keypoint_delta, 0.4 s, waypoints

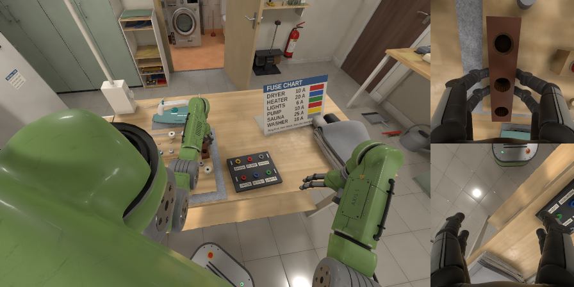R 398 608 222, 0 100 0, -80 0 60, 126, tips 18 -74 147, 18 74 147, -18 74 147, -18 -74 147. L -72 737 565, 0 100 0, -97 0 -22, 35, tips 19 25 145, 18 -26 146, -18 -26 146, -18 26 146. Base. Head 37 53. Camera 766, 0 80 60, 100 0 0

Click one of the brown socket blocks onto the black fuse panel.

R500500500500500500500500500 L518477493514500507487500490t500471487i500540479m500541479r500460480 B500500500 E500500
